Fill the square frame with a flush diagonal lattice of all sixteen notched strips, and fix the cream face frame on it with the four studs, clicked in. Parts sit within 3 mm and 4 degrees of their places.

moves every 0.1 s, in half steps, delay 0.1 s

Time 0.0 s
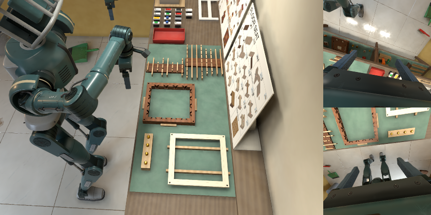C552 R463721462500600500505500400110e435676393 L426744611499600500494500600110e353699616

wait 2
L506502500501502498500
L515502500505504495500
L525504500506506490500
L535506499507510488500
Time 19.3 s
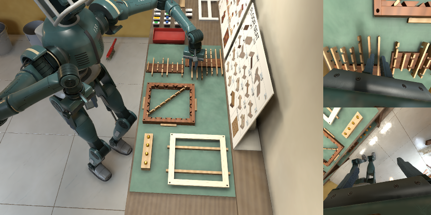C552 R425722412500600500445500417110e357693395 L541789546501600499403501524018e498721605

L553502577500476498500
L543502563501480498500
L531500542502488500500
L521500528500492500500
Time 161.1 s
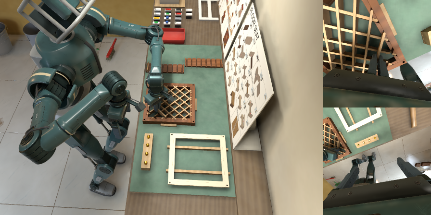C552 R462721403500600500480500402110e404692363 L490791474500600501425501434005e487735548

hold
L498504499
L500502500
hold
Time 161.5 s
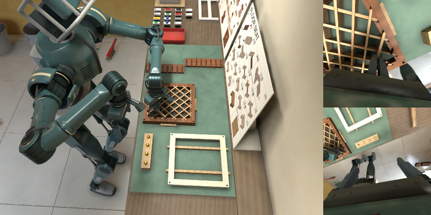C552 R462722403500600500480500402110e404692363 L490792473500600500425500434005e487735548

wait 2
L500502500
L500508500
L500512500
L500512500
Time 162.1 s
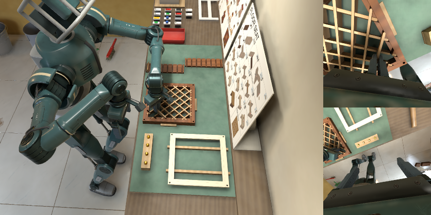C552 R462722403500600500480500402110e404692363 L490793473500600500425500434005e487736548

L500512500
L500512500
L500510500
hold
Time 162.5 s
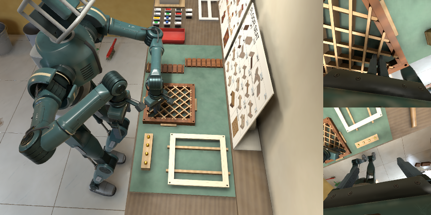C552 R462722403500600500480500402110e404692363 L490796473500600501425500434005e486737548

hold
L500502500500500502513
hold
hold
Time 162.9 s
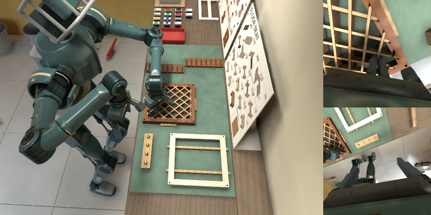C552 R462722403500600500480500402110e404692363 L490796473500600500425500434011e486737548

hold
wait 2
L500490500
L500478502
L498466517500504498500
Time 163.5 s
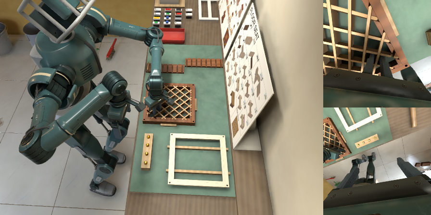C552 R462722403500600500480500402110e404692363 L490796473499600500425500434018e486737548

L495462536500510500500
L490476566500518500500
L486492592500526500500
L482502608500528500500
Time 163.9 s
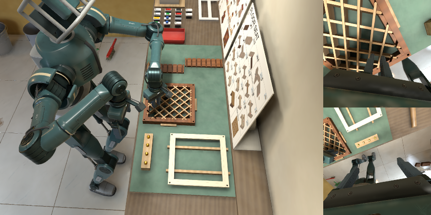C552 R462722403500600500480500402110e404692363 L489789481500600500420500440018e487734556

L482502608500528502500
L481502606500530502500e468480601
L483502605500530500500
L484502607500528500500
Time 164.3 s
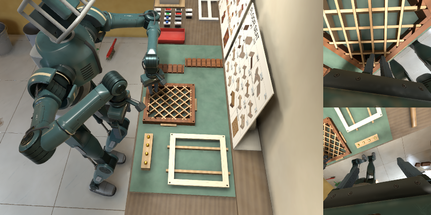C552 R462722403500600500480500402110e404692363 L485789501500600500410500456018e481731579

L483502605500528502500
L483502605502530501500
L481502606502530500500
L482502601500528500500
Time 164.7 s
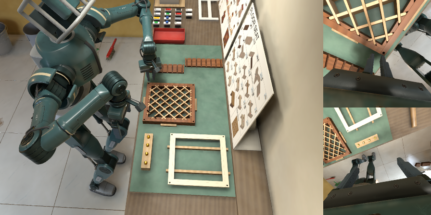C552 R462722403500600500480500402110e404692363 L482789524500600499403500476018e468727600

L484502599500526502500
L486502584500524502500
L487502571500520500500
L492502550500514500500
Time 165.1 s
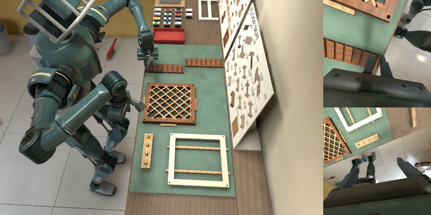C552 R462722403500600500480500402110e404692363 L478790547500600499400500499018e450721616

L495502530500508500500
L500504515
L500506506
hold
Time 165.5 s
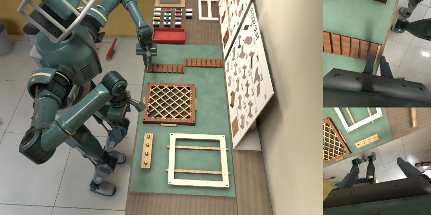C552 R462722403500600500480500402110e404692363 L476790555500600499400501506018e442719620

L500502500
hold
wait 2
L500508500
L502516500502502501500
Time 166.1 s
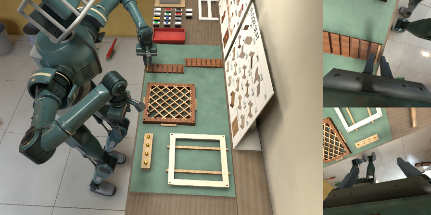C552 R462722403500600500480500402110e404692363 L476791555500600499400500506018e442719620

L502516500
L502514500
L500508498
hold
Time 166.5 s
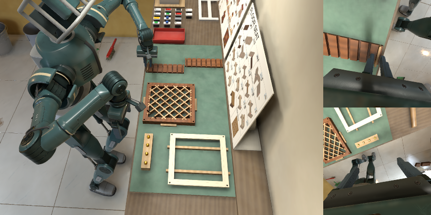C552 R462722403500600500480500402110e404692363 L477794555500600501400500507018e443720619

hold
L500500500500500500482
hold
hold
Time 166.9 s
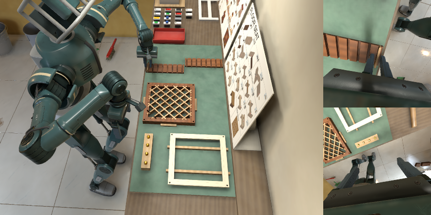C552 R462722403500600500480500402110e404692363 L476794555500600500400500507015e443720619

hold
hold
hold
L500488500
L500476498500498500500
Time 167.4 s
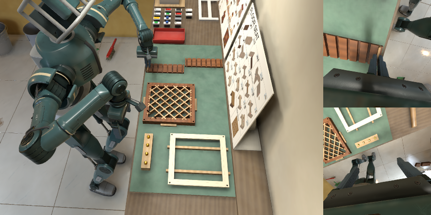C552 R462722403500600500480500402110e404692363 L476794555500600500400500507005e443720619

L500462484500494500500
L505456462500490500500
L507470428500482500500e571506461
L508488401500476500500e599518436
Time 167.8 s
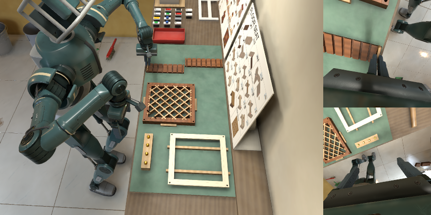C552 R462721403500600500480500402110e404692363 L477787551500600500400500502005e446720618

L511498388502472500500
L510502386500470500500
L508500385500470498500
L508500386500470498500
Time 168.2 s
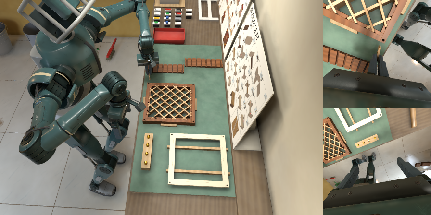C552 R462722403500600500480500402110e404691363 L479786529499600501402500483005e467725602

L508500386500470498500
L508500386498470500500e554514389
L508498385498470500500
L508498386500470498500
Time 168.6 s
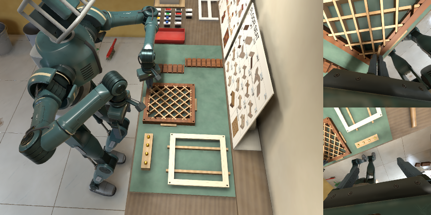C552 R462722403500600500480500402110e404692363 L480786507500600501407500464005e482729578

L507500389500472498500
L508500395498472500500
L507500407498476500500
L506500424500480498500
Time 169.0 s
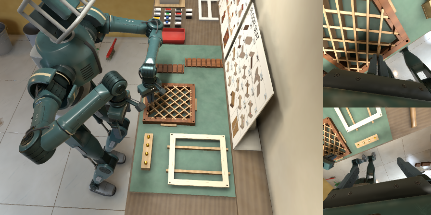C552 R462722403500600500480500402110e404692363 L483786480499600501418500442005e488732554

L503504448500486498500
L502508468498492500500
L501510487
L501508498
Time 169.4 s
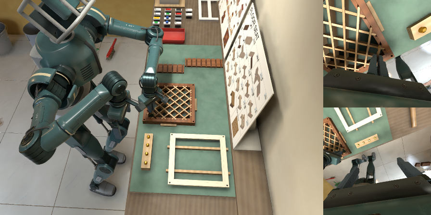C552 R462722403500600500480500402110e404692363 L483787468499600501425500434005e487732542

L500506502
L500504502
hold
L500500500
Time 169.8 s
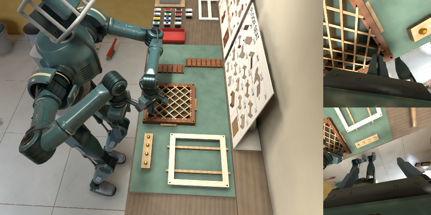C552 R462722403500600500480500402110e404692363 L483788468499600500425499433005e487733542

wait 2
L500504500
L502506500502500500500
L502508500
L500506500
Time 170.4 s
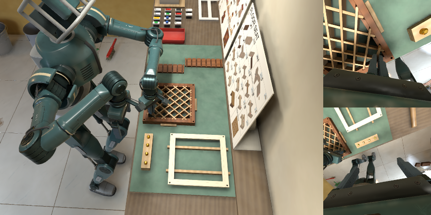C552 R462722403500600500480500402110e404692363 L484789468499600501425500433005e487733542

L498504500
L498502499
L498502499
L497502497
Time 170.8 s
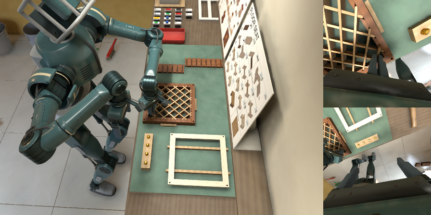C552 R462722403500600500480500402110e404692363 L483790467499600501425500433005e487734542

L500502500
L500504500
hold
hold
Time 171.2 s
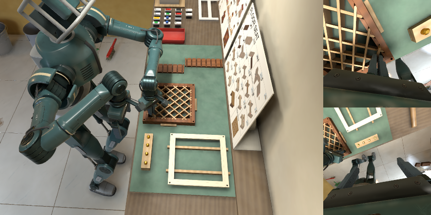C552 R462722403500600500480500402110e404692363 L483790467499600501425500433005e487734541

hold
L500502500
L500504500
L500506500
L502508500
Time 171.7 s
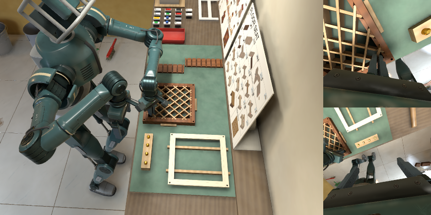C552 R462722403500600500480500402110e404692363 L483791467499600501425500434005e487734541

L502508500
L500508500
hold
L500502500
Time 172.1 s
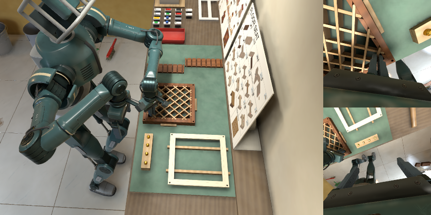C552 R462722403500600500480500402110e404692363 L484792467499600501425500433005e487735541

hold
hold
L500500500500500500510
L500500500500500500509
hold
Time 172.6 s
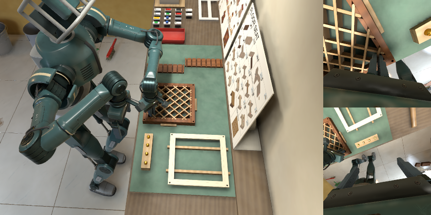C552 R462722403500600500480500402110e404692363 L483793467499600501425500433009e487735541

hold
hold
hold
L500492500
L500482500
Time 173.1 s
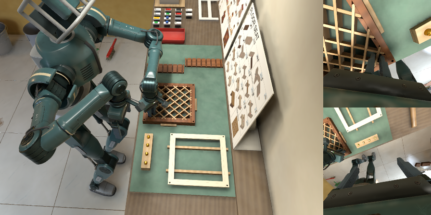C552 R462722403500600500480500402110e404692363 L483793467499600501425500433014e487735541

L500470500
L500464500
L500470502
L500480500
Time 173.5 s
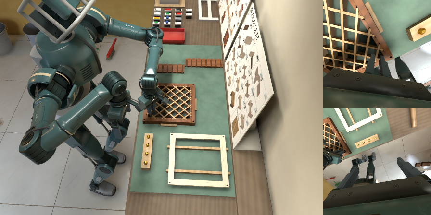C552 R462722403500600500480500402110e404692363 L483786467499600501425500433014e487733542

L500490500
hold
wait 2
B500499499
B501495498
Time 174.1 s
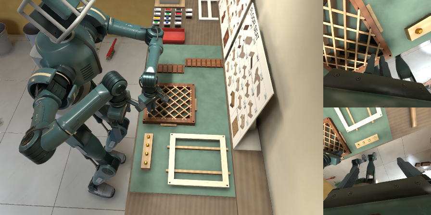C552 R462722403500600500480500402110e404692363 L483784467499600501425500433014e488731542

B502489496
B503482494
B504477492
B505472491
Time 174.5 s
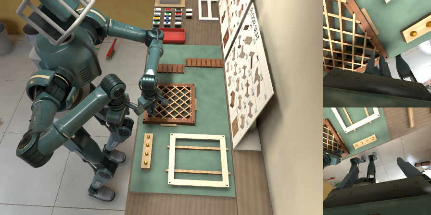C552 R461721398500600500479500402110e403692358 L483784462499600501425500434014e488731536

B506469490
B507466489
B507465488
B506464487
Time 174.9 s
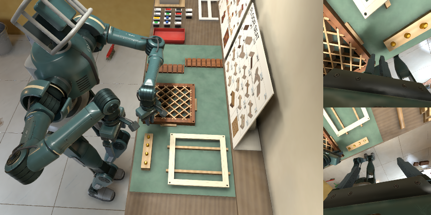C552 R458721385500600500476500403110e399692345 L482784448499600501423500436014e489731520

B506465488
B506466488
B506469489
B505473491
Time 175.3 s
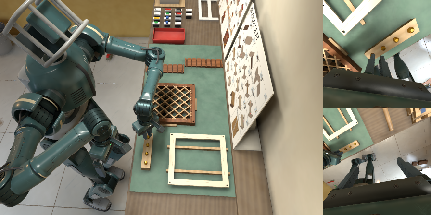C552 R453722364500600500472500404110e392692329 L479784427499600501420500439014e489731501

B504478493
B503483494
B502489496
hold
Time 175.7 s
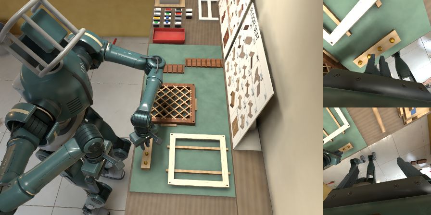C552 R450722353500600500470500405110e388692319 L478784415499600501419500441014e489731488

hold
hold
hold
hold
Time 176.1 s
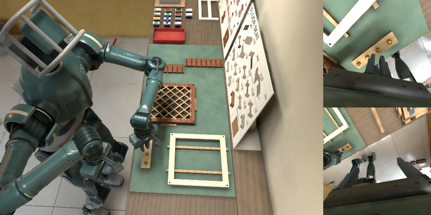C552 R449721352500600500470500405110e388692318 L477784414499600501419500442014e489731487

hold
hold
L505500497500504500528
L514502490500510500500
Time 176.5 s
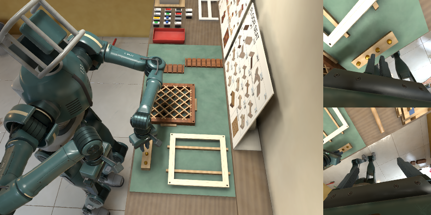C552 R449722352500600500470500405110e388692318 L477784413499600501419500442014e489731487

L527504483500518500500
L537504476500524500500
L548504469498532500500
L553506466498536500500
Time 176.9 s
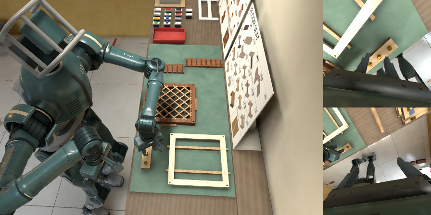C552 R449722351500600500470500405110e388692318 L484785409499600501411500454042e489730484

L557506465498538500500
L557506465498538499500
L557506465498540499500
L555506465500538500500
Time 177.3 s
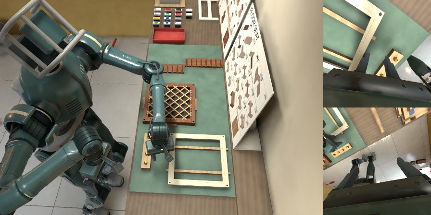C552 R449722351500600500470500405110e388692318 L496786402500600501402500481042e487729477

L548506469500532500500
L537506476498526499500
L525512485498518499500
L515518492500510498500
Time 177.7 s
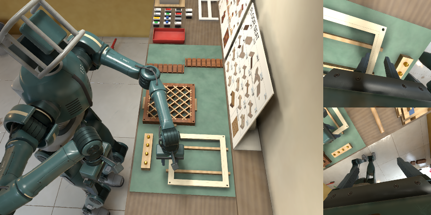C552 R449722351500600500470500405110e388692318 L506788396500600500400500503042e484727468

L505516497500504500500
L501510498
L500506500
hold
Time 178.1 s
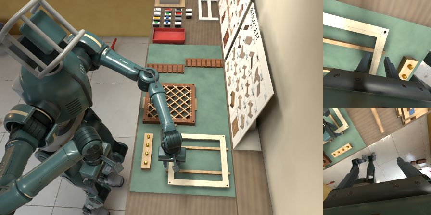C552 R449722351500600500470500405110e388692318 L507790395500600500400500506042e483728466

hold
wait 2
L500510500
L500520500498500499500
L500524500
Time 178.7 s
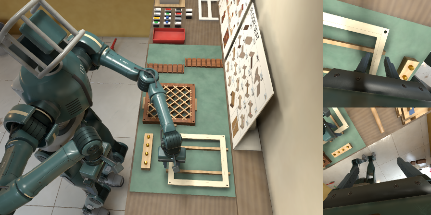C552 R449722351500600500470500405110e388692318 L507792395500600500400500506042e483729466

L500520502498500499500
L500512502
hold
L500500500
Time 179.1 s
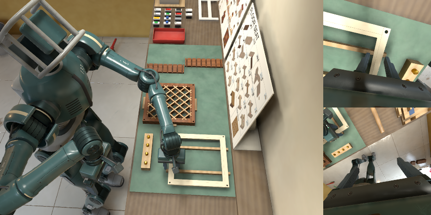C552 R449722351500600500470500405110e388692318 L507796396501600498400501506042e483731467

L500500498500500500460
L500500498500500500460
L500500500500500500462
hold
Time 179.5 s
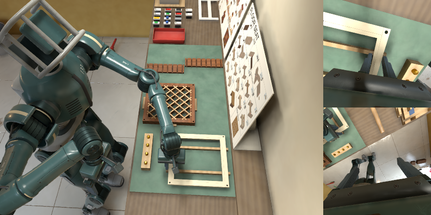C552 R449722351500600500470500405110e388692318 L507796395501600498400501506026e482731467

hold
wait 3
L500490500
L499476502
L496462516
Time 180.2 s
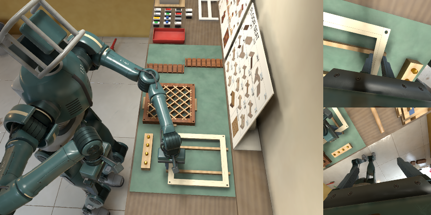C552 R449722351500600500470500405110e388692318 L507794396501600498400501506024e483731467

L489456532
L483470556
L476488576502500500500
L473500587
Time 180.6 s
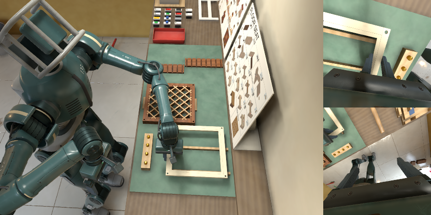C552 R449722351500600500470500405110e388692318 L504787404501600498400501506024e487728476

L471502588
L471502588
L471500588
L471500588
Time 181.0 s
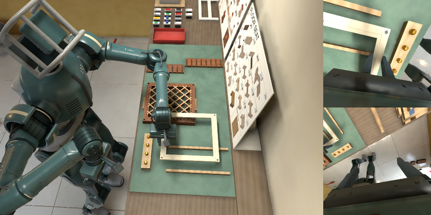C552 R449722351500600500470500405110e388692318 L499787421501600498400501506024e491728496

L471500588
L472502585
L472502585
L473502587
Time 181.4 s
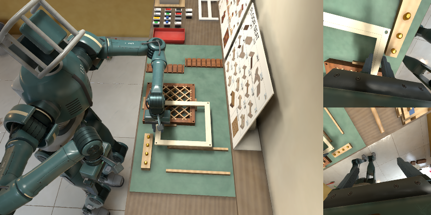C552 R449722351500600500470500405110e388692318 L491787441501600498400501506024e490728515

L471500588
L470500586
L472500584
L476500576
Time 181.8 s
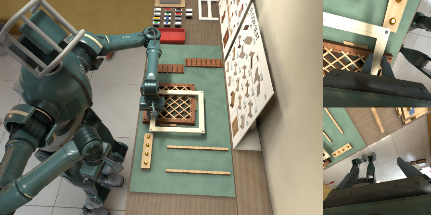C552 R449722351500600500470500405110e388692318 L485787460501600498400501506024e484727534

L479500565
L486506543
L493512522
L498512509
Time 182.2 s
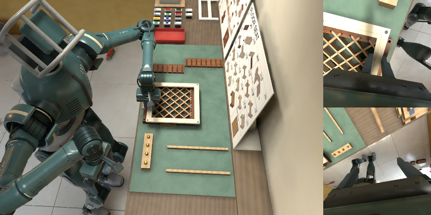C552 R449721352500600500470500405110e388692318 L481788472500600498400500506024e477726547

L501508504
L500506500
hold
hold
